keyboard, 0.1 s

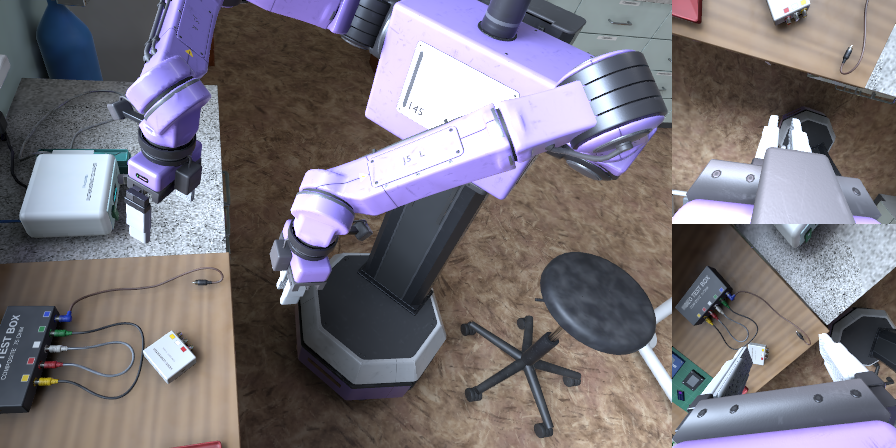R -167 548 461, -13 99 -2, 40 7 91, 94. L 34 630 395, -14 99 -3, -26 -1 96, 18. Camera 1548, 13 75 65, 98 -17 0

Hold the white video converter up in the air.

R> d2 f5 s9 q4 L> a2 f6 w3 e1
